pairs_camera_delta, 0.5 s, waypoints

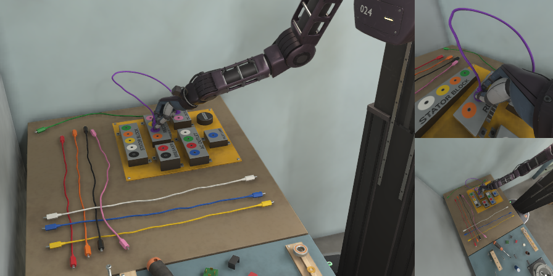R -150 -40 1508, -51 84 17, -50 -46 73, 0, tips 15 30 105, 14 47 105, 6 38 52, -9 36 46, -19 36 42. Base. Camera 829, -1 -84 -55

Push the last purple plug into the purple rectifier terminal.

position x=+1 y=+9 z=+1 rotation rx=+0.1 ry=+18.6 rz=+11.1 grip=-1 thumb thumb_x=+1 thumb_y=+34 thumb_z=-19 index index_x=+7 index_y=-33 index_z=-22 middle middle_x=+0 middle_y=+0 middle_z=+0 ring ring_x=+0 ring_y=+0 ring_z=+1 little little_x=+0 little_y=+0 little_z=+0 | base forward=+0 left=+0 turn_left=+0.0
